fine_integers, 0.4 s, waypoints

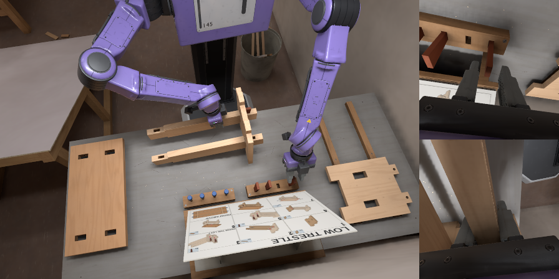R 361 -75 96, 1 19 -98, -100 2 0, 28. L 644 143 110, 37 -2 -93, 4 100 0, 33. Base. Camera 819 -171 1031, -39 4 -92, 20 98 -4
36144,-7518,9559,-20917,21417,2026,2838,64354,14287,10990,556,27631,-127,3291,0,0,0

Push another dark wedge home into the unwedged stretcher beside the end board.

36174,-7527,9813,-20974,21395,1947,0,64354,14287,8990,662,27597,-166,3291,11,2,-1
